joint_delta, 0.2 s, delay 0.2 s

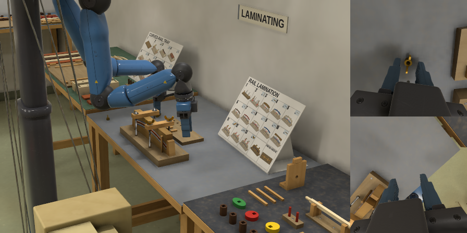R joints 40 -4 121 0 -112 -3, 336 -431 197, 8 -6 -99, -60 -80 1, 44. L joints -2 16 68 0 -83 -18, 525 204 32, 0 0 -100, -34 -94 0, 32. Torso joints 844. Base. Camera -539 -1961 935, 44 82 -36, 88 -47 1

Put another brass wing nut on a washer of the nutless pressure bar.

R500500501500500500500 L500509453500539500500 B500500500
